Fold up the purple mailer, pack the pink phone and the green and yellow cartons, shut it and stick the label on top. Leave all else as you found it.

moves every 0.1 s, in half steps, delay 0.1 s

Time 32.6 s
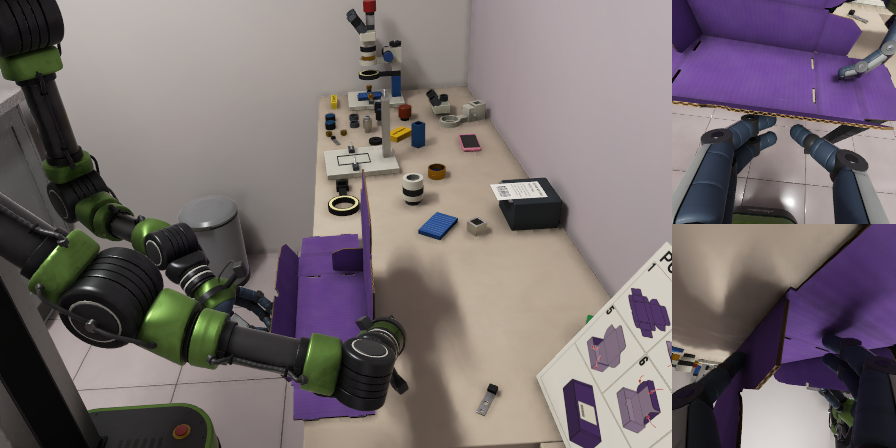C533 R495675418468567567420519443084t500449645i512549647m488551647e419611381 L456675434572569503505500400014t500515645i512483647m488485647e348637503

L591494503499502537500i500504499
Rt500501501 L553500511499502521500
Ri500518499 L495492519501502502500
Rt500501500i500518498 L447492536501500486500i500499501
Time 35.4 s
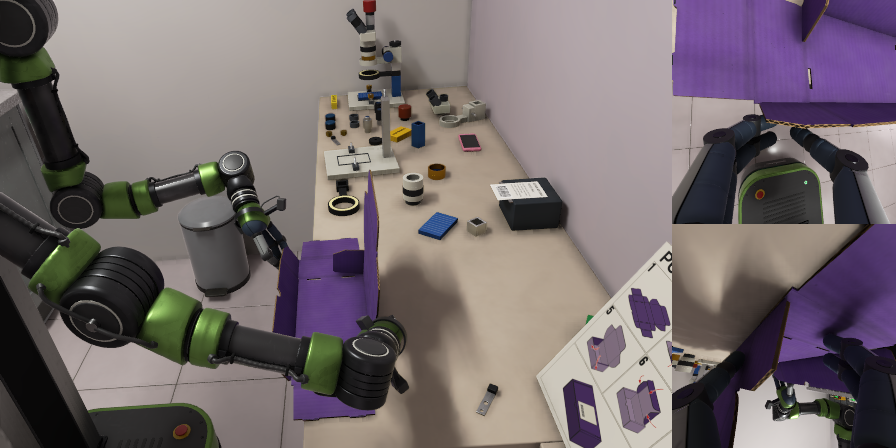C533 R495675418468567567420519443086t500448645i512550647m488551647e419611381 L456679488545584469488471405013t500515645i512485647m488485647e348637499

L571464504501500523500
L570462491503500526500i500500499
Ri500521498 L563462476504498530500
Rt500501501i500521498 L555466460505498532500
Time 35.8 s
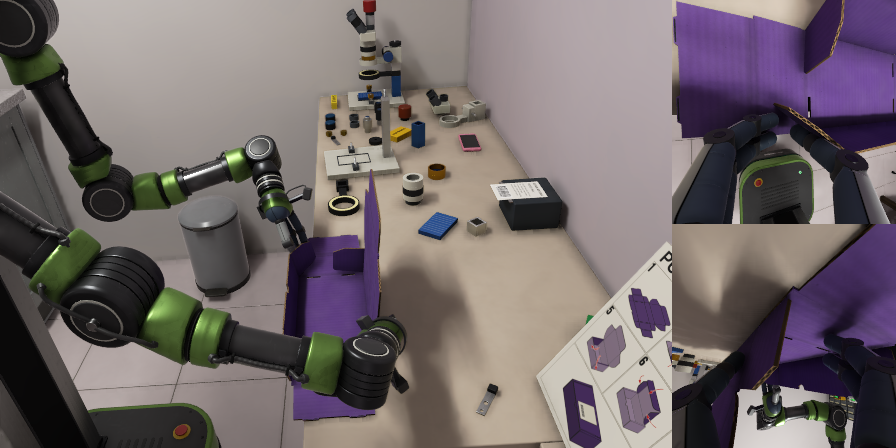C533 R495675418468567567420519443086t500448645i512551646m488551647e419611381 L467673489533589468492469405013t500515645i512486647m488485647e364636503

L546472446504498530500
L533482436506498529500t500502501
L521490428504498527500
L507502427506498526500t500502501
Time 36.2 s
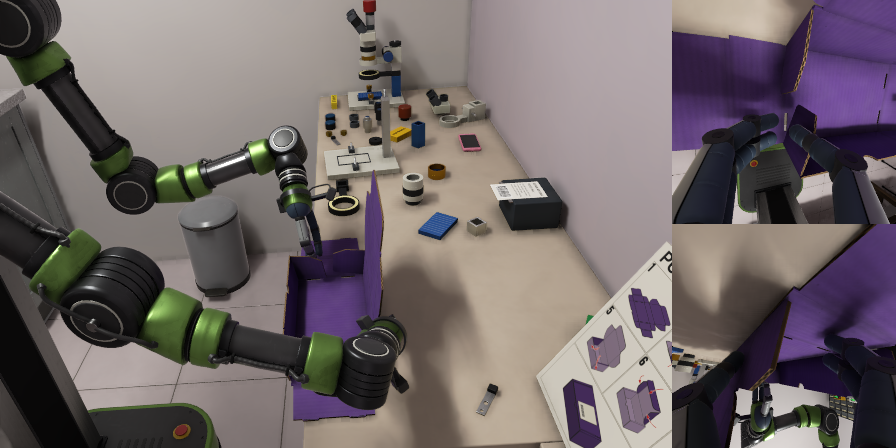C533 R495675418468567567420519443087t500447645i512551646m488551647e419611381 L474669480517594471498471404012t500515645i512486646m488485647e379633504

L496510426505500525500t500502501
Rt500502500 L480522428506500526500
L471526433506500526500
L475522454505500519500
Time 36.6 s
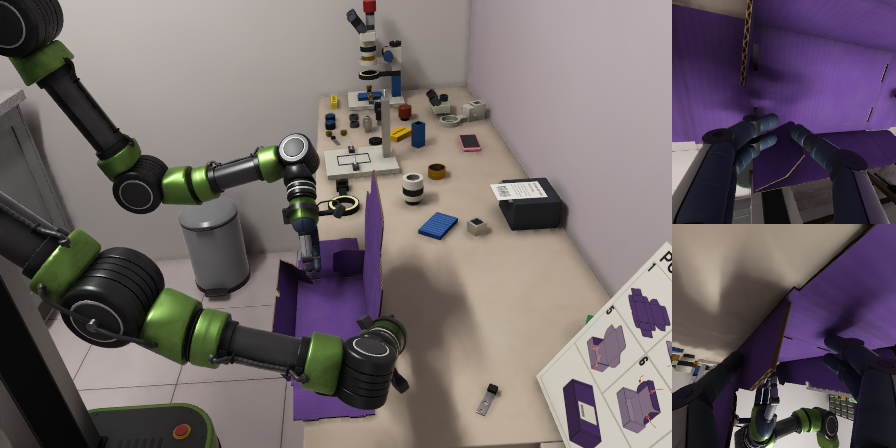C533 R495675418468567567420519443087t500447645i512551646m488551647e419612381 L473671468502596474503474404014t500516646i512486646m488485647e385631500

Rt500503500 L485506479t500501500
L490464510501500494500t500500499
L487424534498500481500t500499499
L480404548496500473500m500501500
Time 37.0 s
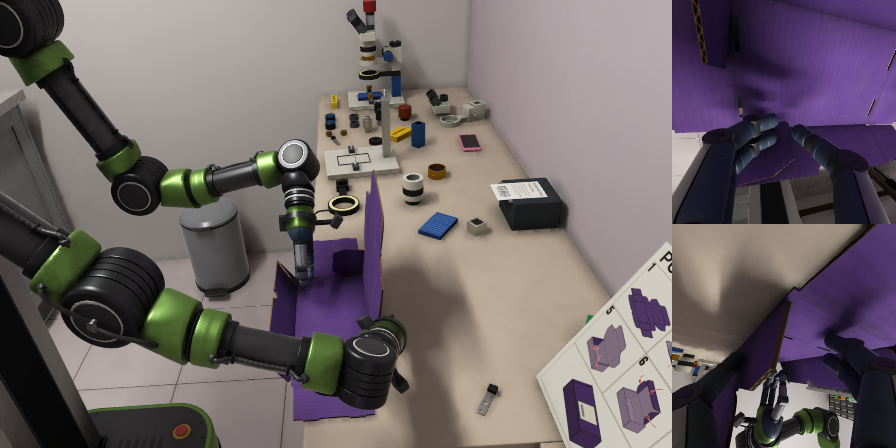C533 R495675418468567567420519443086t500448645i512552646m488551647e419611381 L470670465498597476504476403014t500517646i512486646m488485647e385631498

L474414550496500470500t500504500i500495501m500496500
Rt500502501i500520499 L478446555497498471500t500508500i500491500m500491499
L481478565497496474500t500504500i500496500m500496499
Ri500519499 L482508588497492468500t500509500i500490500m500490500
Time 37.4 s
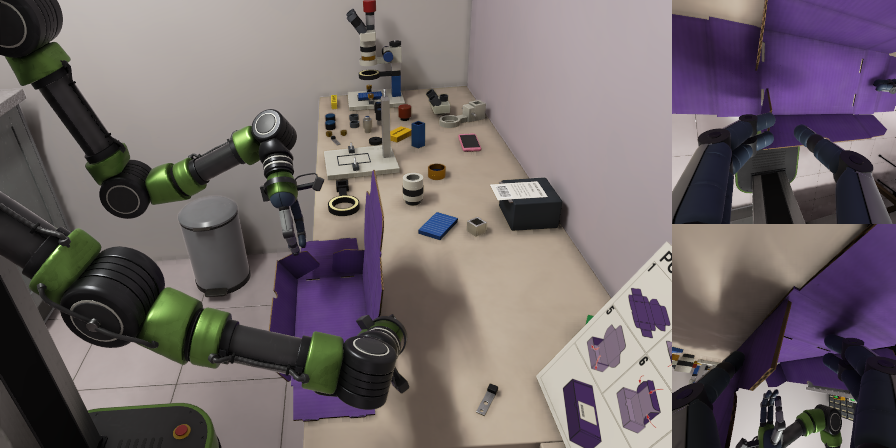C533 R495675418468567567420519443087t500448646i512552647m488551647e419611381 L466657474515595473500473404024t500521645i512480646m488480646e377634501

Rt500503500 L478526612497488461500t500504500i500495500m500496500
Ri500505500m500497500 L474536628497486456500t500511500i500488500m500489500
Rt500508500i500496500m500493500 L472540635499486454500t500503500i500496500m500497500
Rt500513500i500491500m500490500 L472540629497486456500t500510500i500490500m500490500
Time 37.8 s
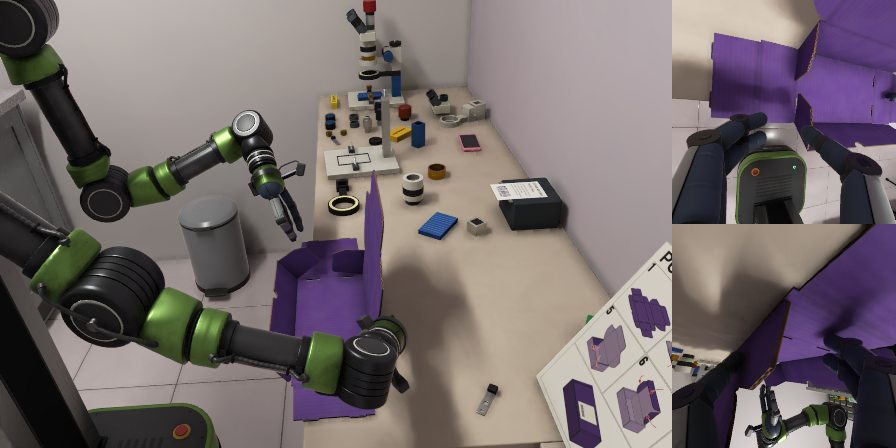C533 R495675418468567567420518443086t500447646i512551647m488549647e419611381 L463661493538589473500471404041t500529646i512472647m488472646e363636503

Rt500511500i500494501m500494500 L475542617497486459500t500516500i500485500m500484500
Rm500496500 L479550590492484465500t500517500i500483500m500482500
Rt500506500i500497501m500501500 L483562564489482471500t500512500
Rt500504500i500498501m500502500 L486582543480480473500
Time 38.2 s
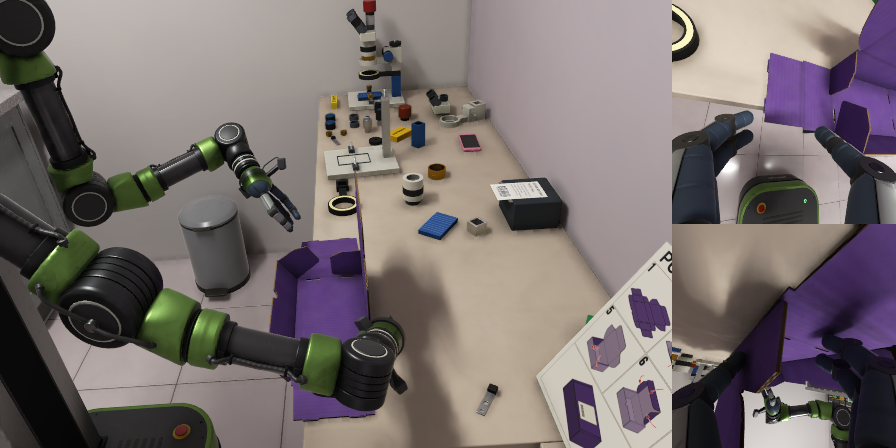C533 R494675418468567567421519442078t500450646i512549645m488542647e419611381 L459668512560576474501467406072t500545646i512456647m488456647e352637500

Rt500503500m500503500 L486600533477476472500
Rt500503500i500499502m500503500 L489616522477474472500
Rt500503500 L492620512483474473500
Rt500503500i500500502m500502500 L498588504490480482500
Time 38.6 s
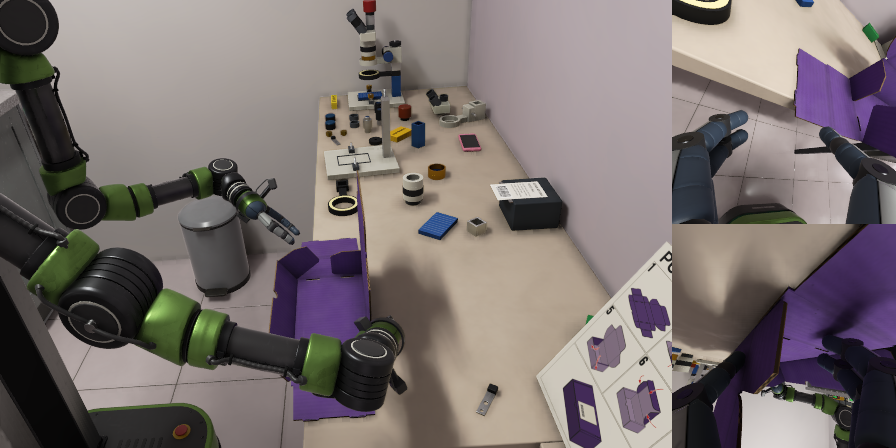C533 R494675418468567567420519442081t500449645i512549645m488545647e418612381 L457684518574561474506454411079t500548646i512453647m488453646e348637497

Rt500503500 L498548501
Rt500503500
Rm500501500
L500500497500500500500
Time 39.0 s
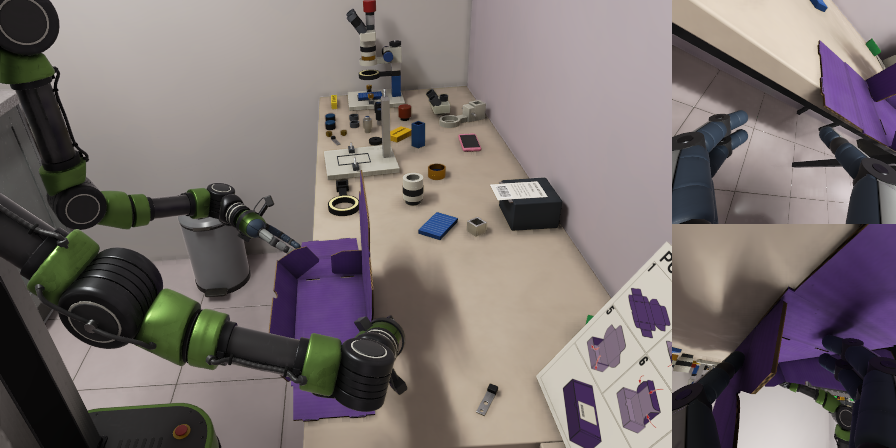C533 R494675418468567567420519443083t500448645i512549645m488546647e418612381 L457692518580556477510451413079t500548646i512453647m488453646e348637497

Rt500503501
hold
Rm500501500 L514500499
Ri500501502 L534498500
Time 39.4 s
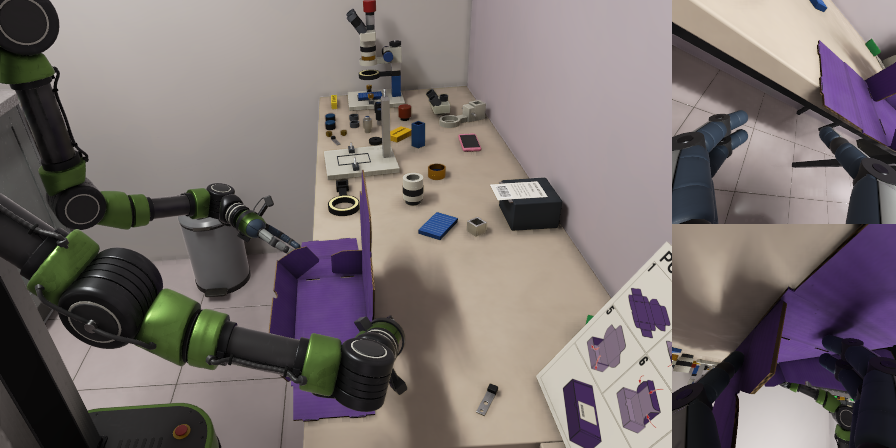C533 R494675418468567567420519443083t500447645i512549645m488546647e418612381 L457692518580556477509451413079t500548646i512453647m488453646e348637497

Rt500503500 L545492501498500501500
L541486502496498501500
L526474497488498505500
L512454493479496509500
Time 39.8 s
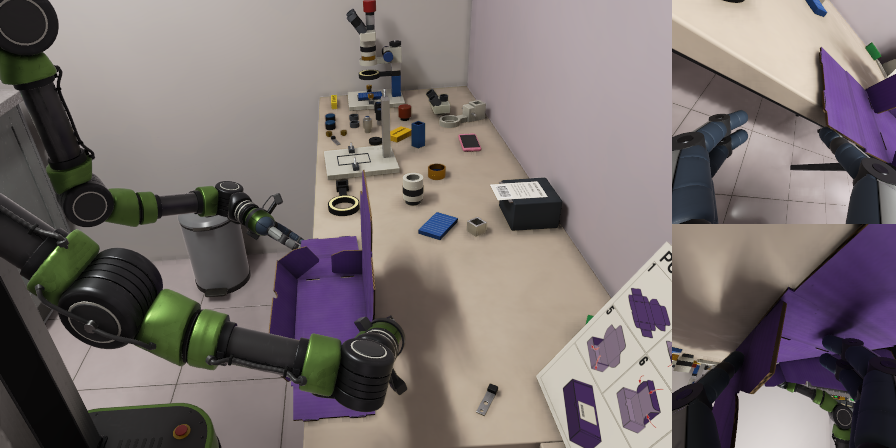C533 R494675418468567567420519443084t500447645i512549645m488547647e418612381 L463691518580556477510450414079t500548646i512453647m488453646e351637500

L504440483470494517500
L499434477464492522500
L500438472462492526500
L499444467462492529500
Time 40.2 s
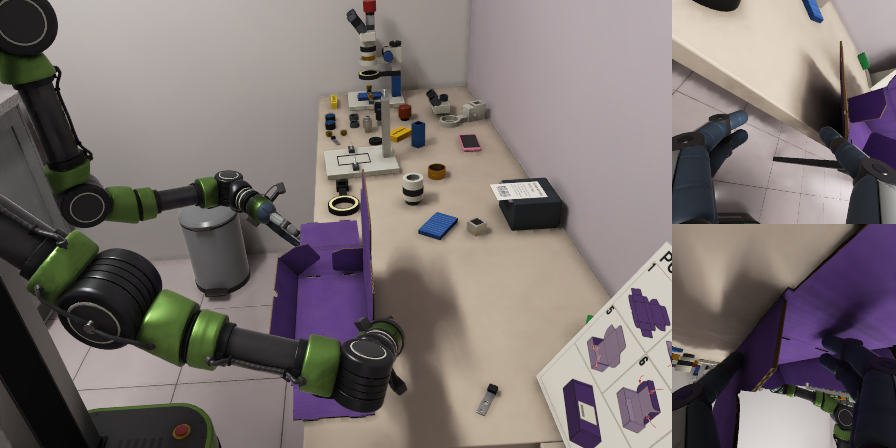C533 R494675418468567567420519443083t500448645i512548645m488547647e418612381 L463682516575559470518438424079t500548646i512453647m488453646e350637499

L499450462463492531500t500501499
L499456462464488532500
L498464463466486531500
L498476466466480531500t500502500
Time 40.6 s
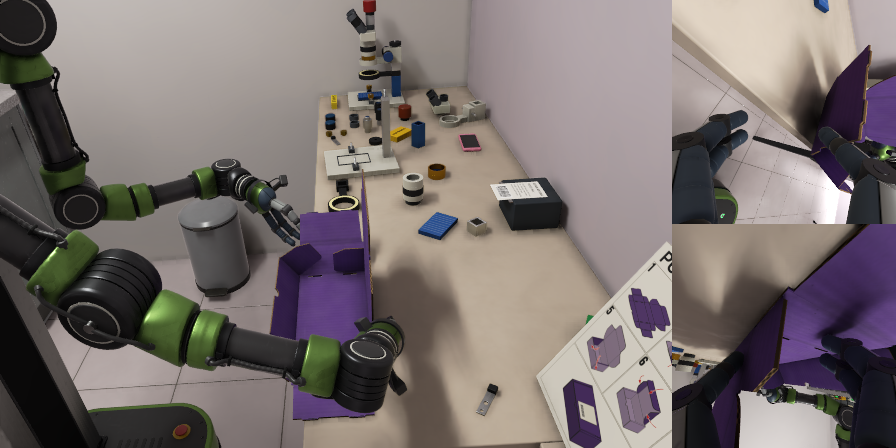C533 R494675418468567568420519443083t500447645i512548645m488547647e418612381 L463673509566564460534427440078t500547645i512453647m488453646e348637498

L496484467467478530500
L496488467469476528500t500502500
L496486467469476528500t500502500
L498486466468474527500
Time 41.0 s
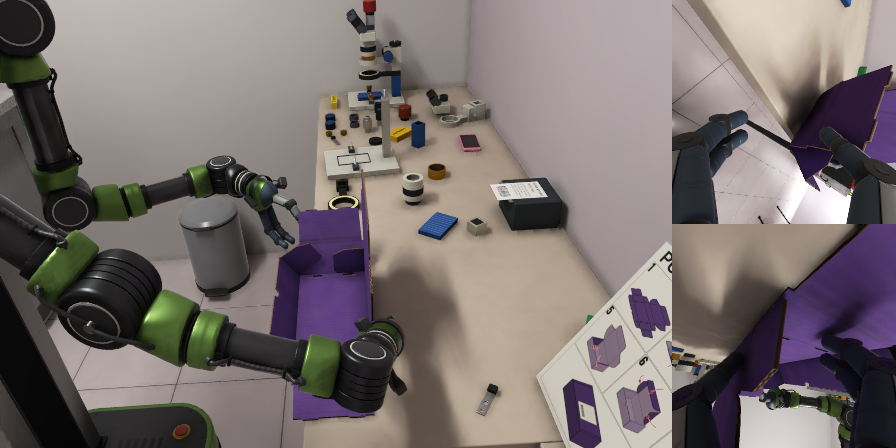C533 R494675418468567568420519443083t500447645i512548645m488547647e418612381 L462670504560566456553425460079t500548645i512453647m488452646e344637496

L499484467469474525500
L499484467470474527500
L499484467470476527500
L500482466470476527500
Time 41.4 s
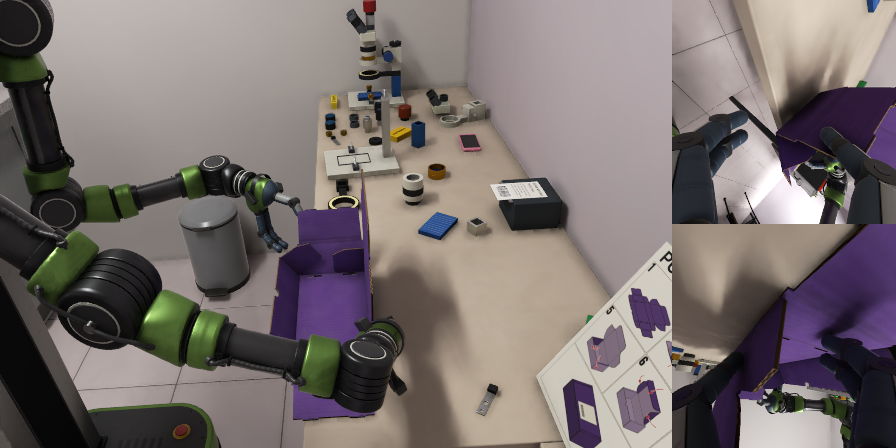C533 R494675418468567568420519443083t500447645i512548645m488547647e418612381 L461667498556567452569430482079t500549645i512453647m488452646e339636494

L498482460471476519500t500501501
L495484450477472506500
L489486439484470493500
L484488433490470482500
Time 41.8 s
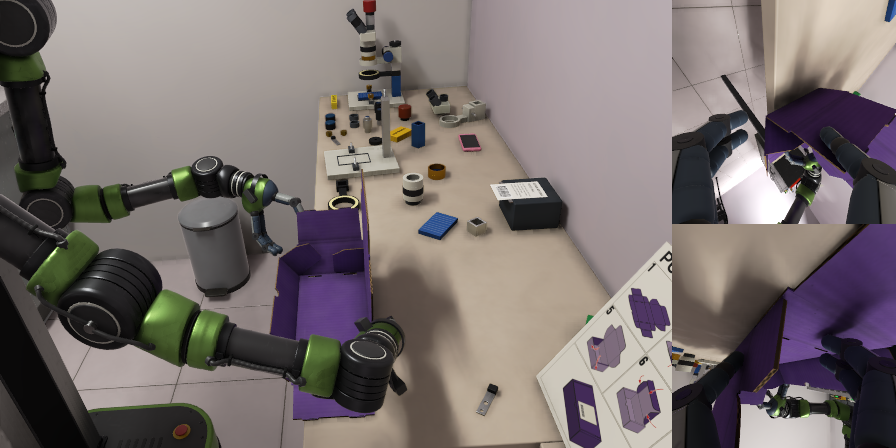C533 R494675418468567568420519443083t500447645i512548645m488547647e418612381 L461664491558565450576435504080t500550646i512453647m488452646e334635494

L483492436496472480500
L492496447499476486500t500499499
L503498456499478493500
L510502465499486498500
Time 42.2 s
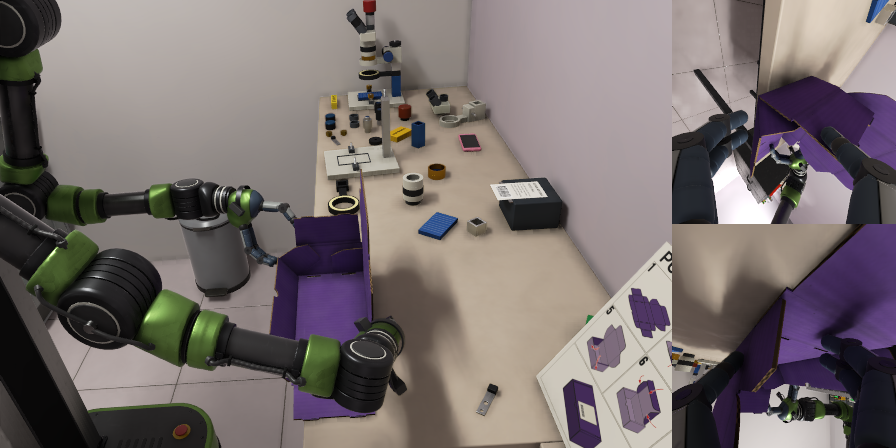C533 R494675418468567567420519443083t500447645i512548645m488547647e418612381 L459663481571557459567428518080t500550646i512453647m488452646e322632498

L511502475500496503500t500499500
hold
hold
hold
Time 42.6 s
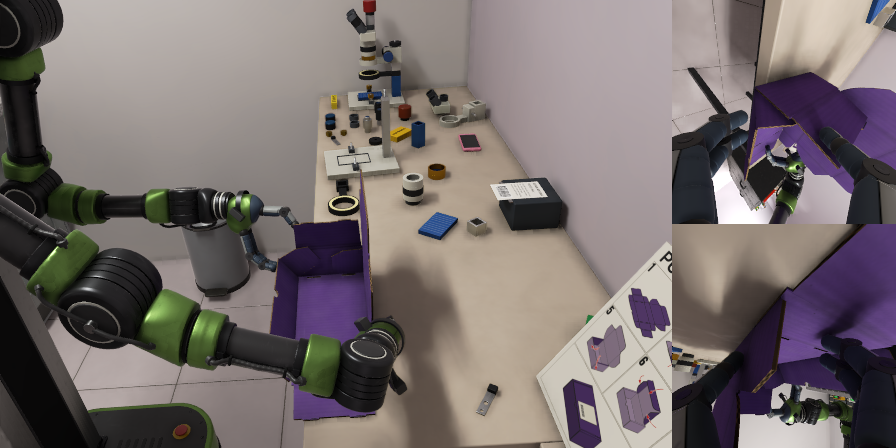C533 R494675418468567567420519443083t500447645i512548645m488547647e418612381 L460663478573557461567429521079t500548645i512453647m488452646e323632502

hold
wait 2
L503502497
L503504497
hold
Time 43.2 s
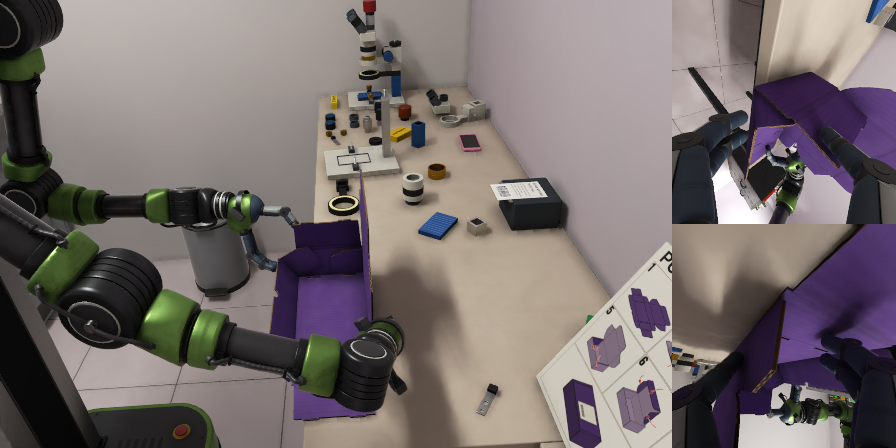C533 R494675418468567567420519443083t500447645i512548645m488547647e418612381 L460662478572557461567429520079t500548645i512453647m488452646e323633502

hold
hold
L512498493500504503500
L522498489501508504500t500501500
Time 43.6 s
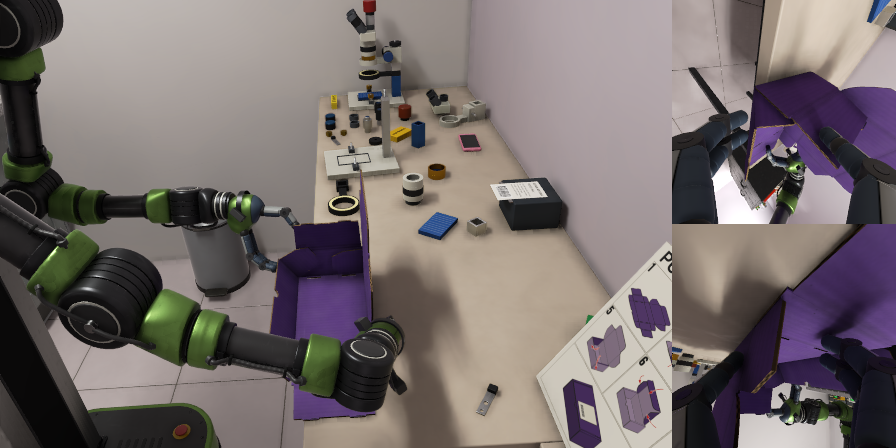C533 R494675418468567567420519443083t500447645i512548645m488547647e418612381 L460663478572557461567429520079t500548645i512453647m488452646e323633502

L531498487501512507500
L534500488502514509500
L539500488504524515500
L544498487507532518500
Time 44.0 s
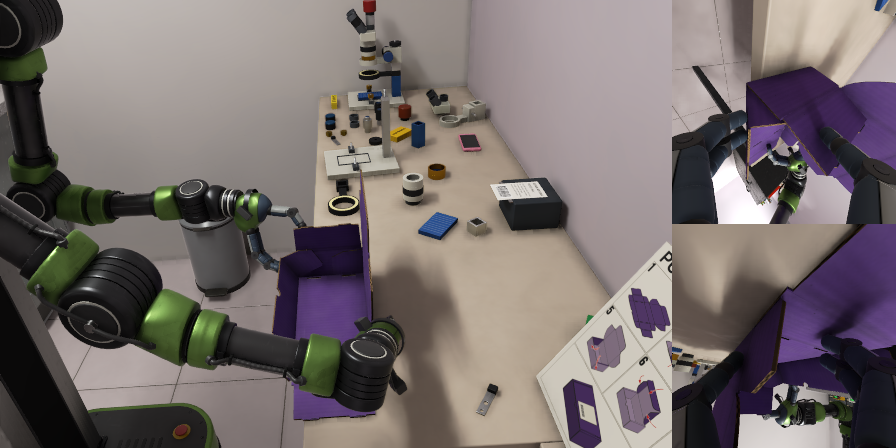C533 R494675418468567567420519443083t500447645i512548645m488547647e418612381 L464662476568559457570431516079t500549645i512452646m488452646e328634501

L544500487508538522500
L535504486510540525500
L527506486510540528500t500501501
L520508486509540529500i500503501
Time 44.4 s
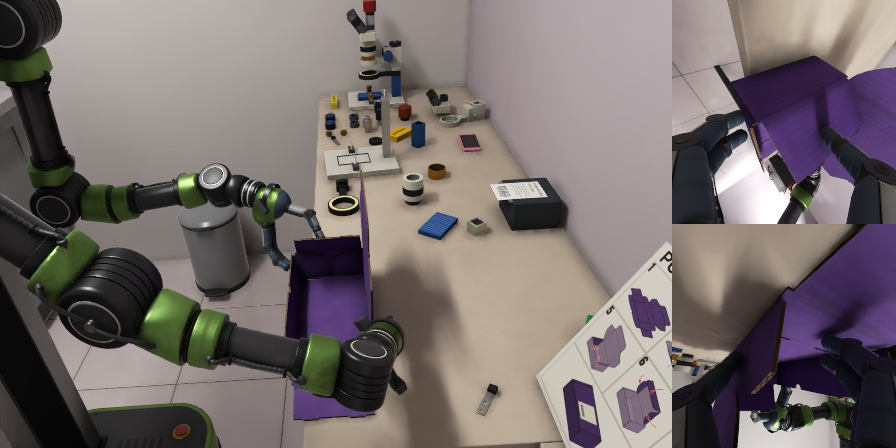C533 R494675418468567567420519443084t500447645i512548645m488547647e418612381 L470662474552568448579439499081t500549645i512450646m488452646e341636499

L514508486510540531500i500505501
L513510487510536528500t500499500i500503500m500502500
L508508491518526516500t500494499i500506500m500505500
L503506495526518500500t500489499i500510500m500509500
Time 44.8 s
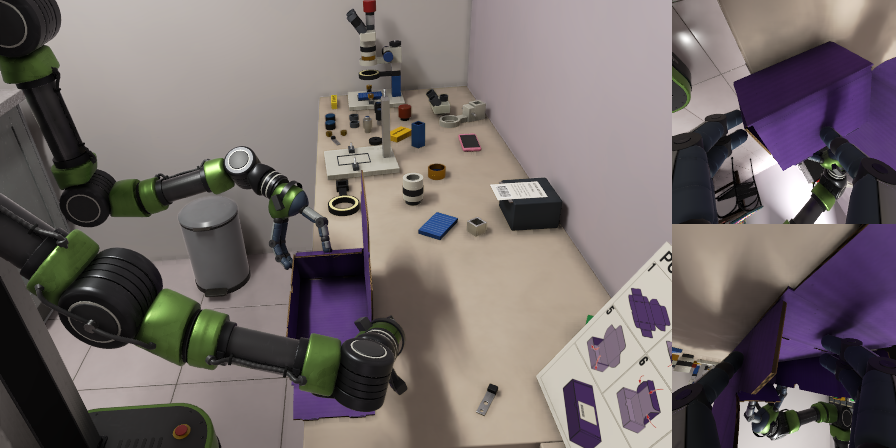C533 R494675418468567567420519443084t500447645i512548645m488547647e418612381 L472663472527578443586453478081t500549646i512449646m488452646e356637500

L499504498533512486500t500488499i500511500m500509500
L497502503533510480500t500494500i500507500m500504500
L498502504535510479500t500494500i500509500m500505500
L498502504535510479500t500497500i500508500m500503500
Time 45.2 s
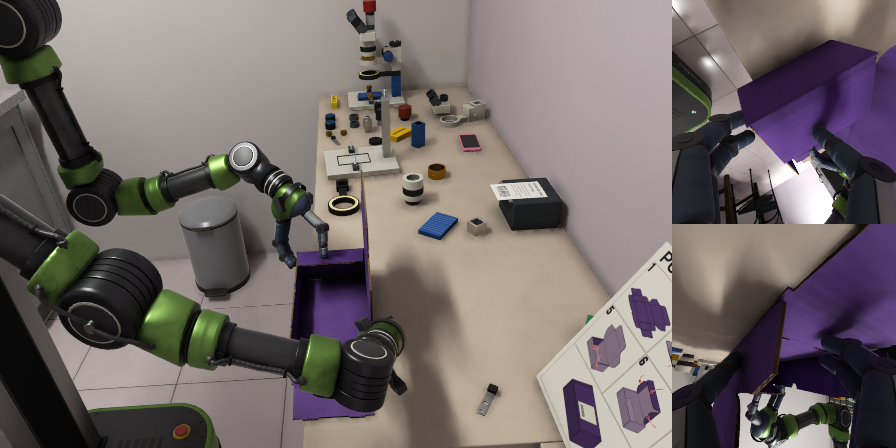C533 R494675418468567567420519443083t500447645i512547645m488547647e418612381 L472664472526585454582456464066t500540645i512453647m488461646e358637500

L500502503535510479500t500499500i500506500m500501500
L503502503532510482500t500501500i500504500m500499500
L511502501519508492500t500502500m500498500
L518502500508504504500i500503500
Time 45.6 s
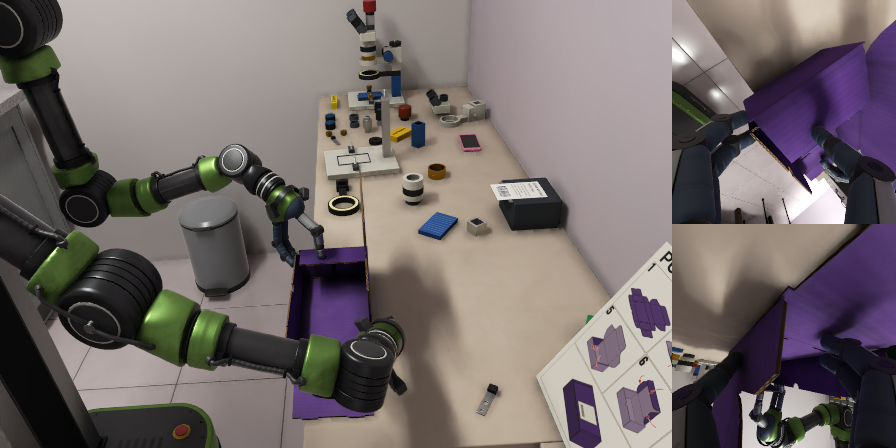C533 R494675418468567567420519443083t500447645i512547645m488547647e418612381 L471665473533589469575455451064t500540645i512455647m488463646e355637500

L522502495499494514500t500501500m500498500
L519502492496486517500
L514500491497486513500t500501500i500503500
hold
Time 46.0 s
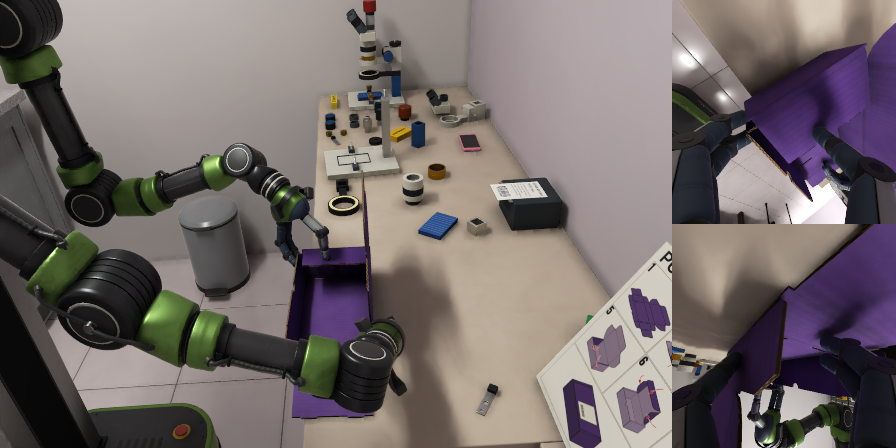C533 R495675418469566568419519444084t500446645i512547645m488547647e418612381 L474665473530591472578460452068t500541645i512454647m488459646e359637500

Lt500501500
hold
hold
L500502497502510496500
L497502503503520495500
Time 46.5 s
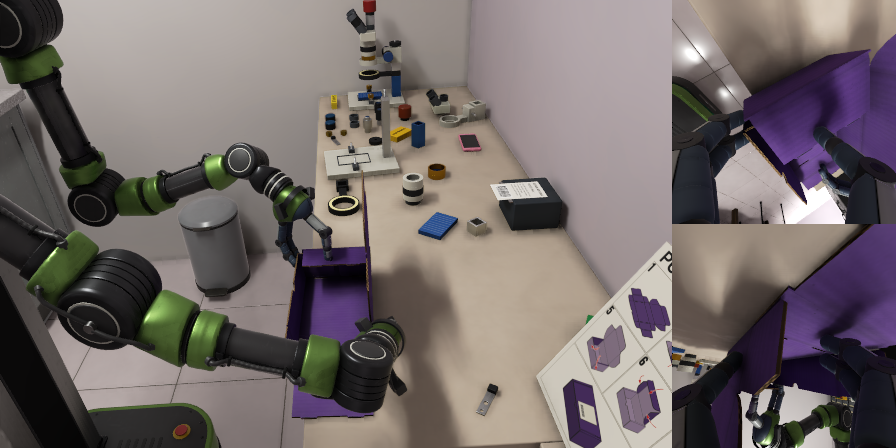C533 R495675418469567568419519444084t500446645i512547645m488547647e418612381 L474665473528592473581462455070t500541645i512452647m488457646e360637499

L492502506505526493500
L492502509506526492500
L506500508504520492500
L519500505502512493500
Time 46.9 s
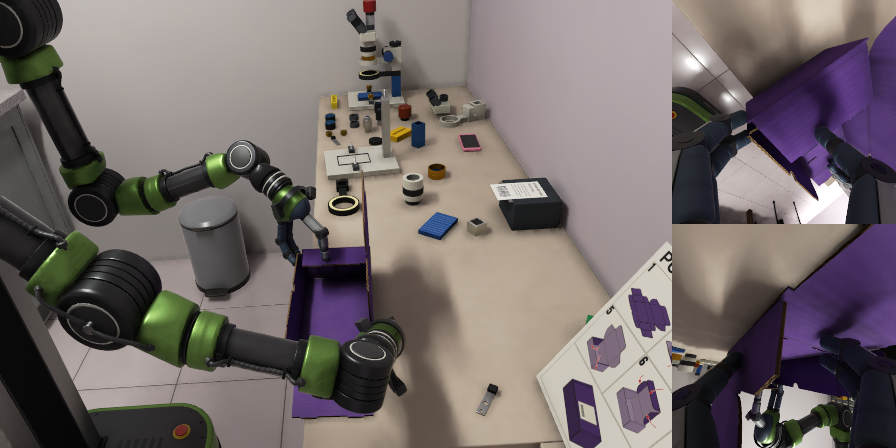C533 R495675418469566568419519444084t500446645i512546645m488547647e418612381 L473665473528592472574461445069t500543645i512454647m488459646e360637500

L528500503499504496500
L530500499497496500500
L525500495495488507500
L519500492493482511500
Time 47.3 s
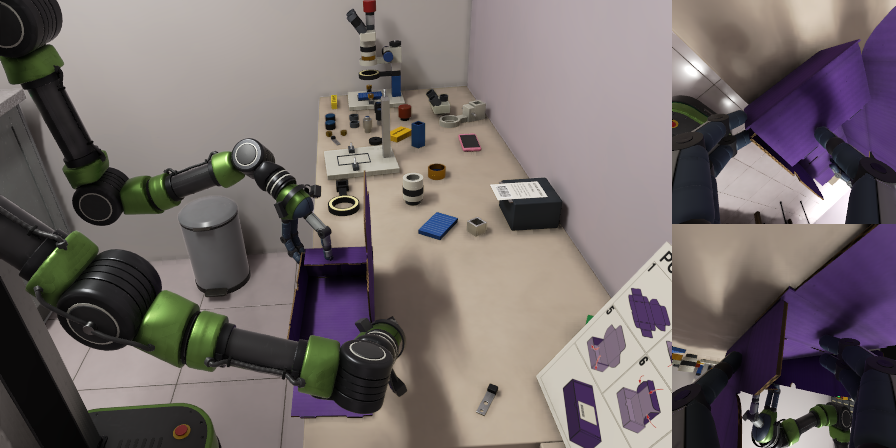C533 R495675418469566568419519445084t500446645i512546645m488547647e418612381 L476665474529591471571460442070t500543645i512452647m488459646e363636500

L511500491495484509500
hold
hold
hold
